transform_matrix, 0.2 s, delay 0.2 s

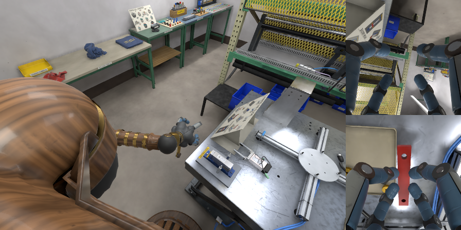R 548 -593 127, 1 -1 -100, 77 64 0, 29, tips 0 -24 178, 26 1 178, 3 24 178, -23 -2 178. L 561 237 229, 82 0 -58, -49 52 -70, 72, tips 0 46 179, 46 0 179, 0 -45 178, -45 0 179. Base. Camera 98 43 922, 53 38 -76, 57 -82 0
right matrix: -0.638 0.770 0.006 0.548 0.770 0.638 -0.006 -0.593 -0.009 0.001 -1.000 0.127; gripper: 0.029; thumb: 0.000 -0.024 0.178; index: 0.026 0.001 0.178; middle: 0.003 0.024 0.178; ring: -0.023 -0.002 0.178
left matrix: -0.299 -0.493 0.817 0.561 -0.853 0.522 0.002 0.237 -0.427 -0.696 -0.577 0.229; gripper: 0.072; thumb: 0.000 0.046 0.179; index: 0.046 0.000 0.179; middle: 0.000 -0.045 0.178; ring: -0.045 0.000 0.179
base: 0.000 0.000 0.000

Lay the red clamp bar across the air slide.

right matrix: -0.631 0.776 0.001 0.550 0.776 0.631 0.001 -0.476 0.000 0.001 -1.000 0.160; gripper: 0.014; thumb: 0.000 -0.016 0.174; index: 0.014 -0.008 0.172; middle: -0.005 0.012 0.172; ring: -0.013 0.007 0.173
left matrix: -0.300 -0.493 0.817 0.561 -0.853 0.522 0.002 0.237 -0.427 -0.696 -0.577 0.229; index: 0.046 0.001 0.179; ring: -0.046 -0.001 0.178
